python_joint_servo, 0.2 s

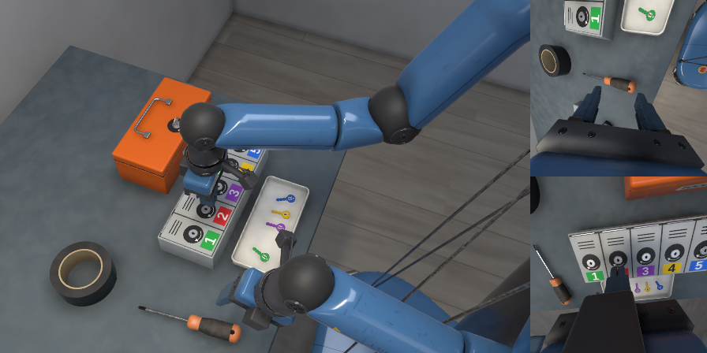R joints -24 21 79 0 -98 26, 527 -20 113, 2 0 -100, -3 -100 0, 1. L joints -7 -20 124 0 -79 92, 399 175 132, 42 -6 -90, -90 7 -43, 60. Torso joints 783. Camera 303 460 992, 13 -53 -84, -96 -27 3
right.servo_j([-0.416, 0.360, 1.377, -0.007, -1.715, 0.450])
right.gripper.move(0.001)
left.servo_j([-0.126, -0.357, 2.172, 0.002, -1.374, 1.613])
left.gripper.move(0.060)
torso.move(0.783)

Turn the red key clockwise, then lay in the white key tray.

right.servo_j([-0.474, 0.207, 1.589, -0.055, -1.691, 0.141])
right.gripper.move(0.000)
left.servo_j([-0.127, -0.359, 2.174, 0.001, -1.373, 1.614])
